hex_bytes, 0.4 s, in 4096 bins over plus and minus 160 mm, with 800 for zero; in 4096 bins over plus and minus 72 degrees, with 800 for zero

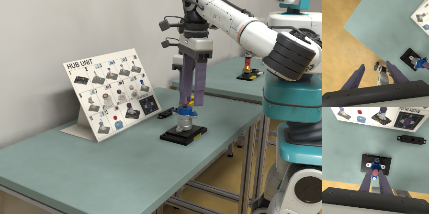R 95 393 1289, -1 100 0, 53 1 85, 24. L 93 293 992, 0 100 0, -27 0 96, 80. Base. Camera 531, 1 31 95, 100 -2 0

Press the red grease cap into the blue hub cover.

80A80782D800800800FFC8008008008008008005F1800800800
